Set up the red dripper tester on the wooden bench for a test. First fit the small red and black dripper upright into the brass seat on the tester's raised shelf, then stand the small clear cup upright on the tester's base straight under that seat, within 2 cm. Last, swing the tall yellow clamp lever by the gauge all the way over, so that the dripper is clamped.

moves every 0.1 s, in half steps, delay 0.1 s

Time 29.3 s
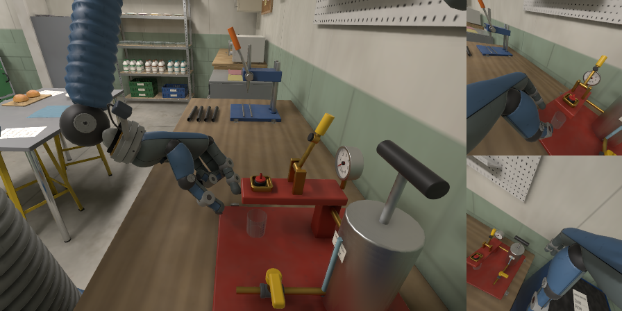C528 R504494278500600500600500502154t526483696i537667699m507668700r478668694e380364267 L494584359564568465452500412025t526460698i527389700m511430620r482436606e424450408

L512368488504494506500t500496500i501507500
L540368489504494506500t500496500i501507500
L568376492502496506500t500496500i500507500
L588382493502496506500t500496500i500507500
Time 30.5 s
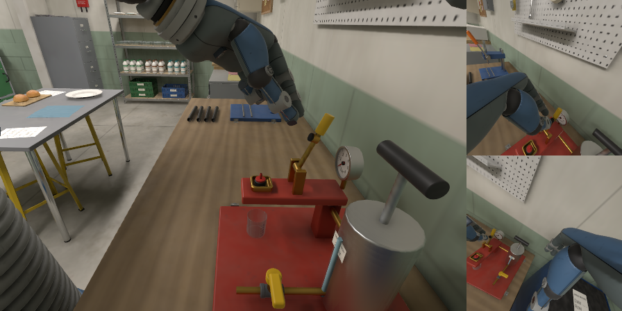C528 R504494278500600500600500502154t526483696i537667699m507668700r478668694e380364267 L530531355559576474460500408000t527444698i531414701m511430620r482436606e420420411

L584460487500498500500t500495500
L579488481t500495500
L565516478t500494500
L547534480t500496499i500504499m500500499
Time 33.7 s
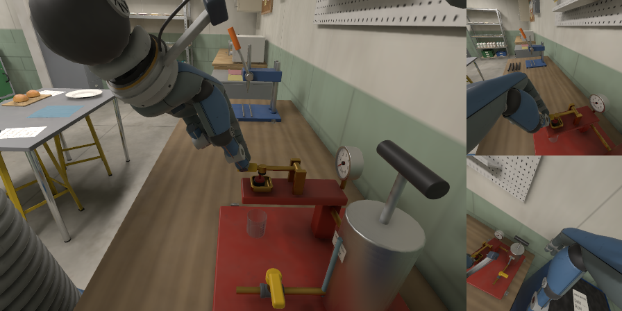C528 R504494278500600500600500502154t526483696i537667699m507668700r478668694e380364268 L503558351551586501502500400000t526438697i532417700m511430608r481433596e420442391

hold
Lt500494499m500500502r500500502
L494494502t500501501i499499501m500500502
L492480502t500528505i496465505m500500504r500501503
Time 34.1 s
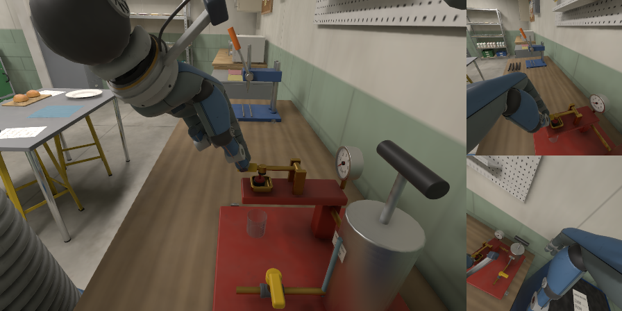C528 R504494278500600500600500502154t526483696i537667699m507668700r478668694e380364268 L503558351550586501502500400000t526438698i532417700m511430612r481434600e420442391

L484458503t499555504i495435503m500500506r500501505
L472428503t502565499i497432498m500499506r500501506
L454408501t501549495
L434402502t501530494i500475494
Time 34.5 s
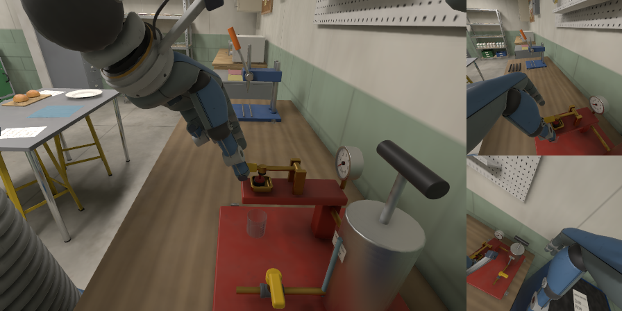C528 R504494278500600500600500502154t526483696i537667699m507668700r478668694e380364267 L502554351550586501502500400068t526488702i527358703m511430618r481435605e419438392

L414406501
L402414501
L402426501
L412440501
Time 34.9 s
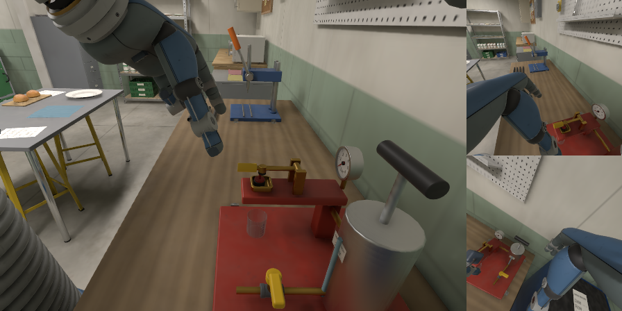C528 R504494278500600500600500502154t526483696i537667699m507668700r478668694e380364267 L490538351551586500501499400110t527517696i527333698m511429620r481435607e417422397

L432454502
L452470502
L472482503
L486490502
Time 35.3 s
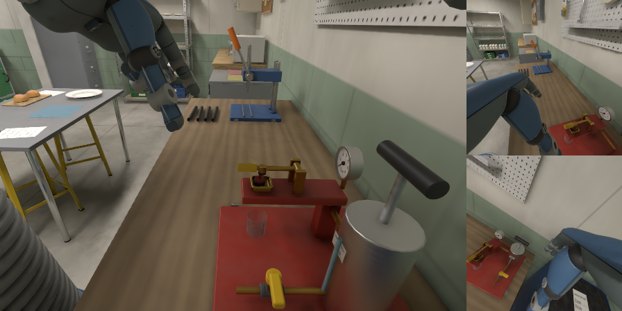C528 R504494278500600500600500502154t526483696i537667699m507668700r478668694e381364267 L477529351551586500501500400111t527518696i527333698m511429620r481435607e415413399

hold
hold
hold
hold
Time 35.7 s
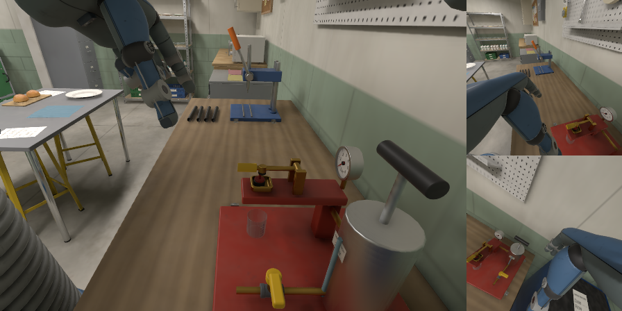C528 R504494278500600500600500502154t526483696i537667699m507668700r478668694e380364267 L476529351550586501502500400111t527518696i527333698m511429620r481435607e414413399

hold
hold
hold
hold
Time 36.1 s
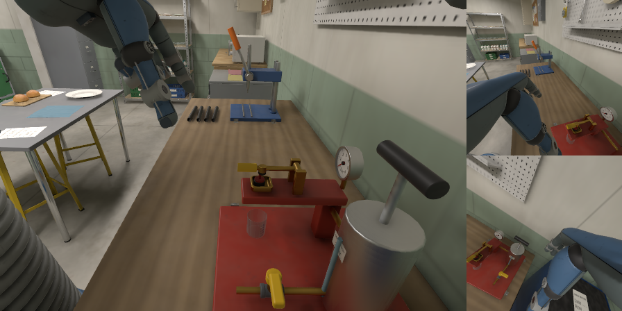C528 R504494278500600500600500502154t526483696i537667699m507668700r478668694e380364267 L476529351550587501502500400111t527518696i527333698m511429620r481435607e414413399

hold
hold
hold
hold
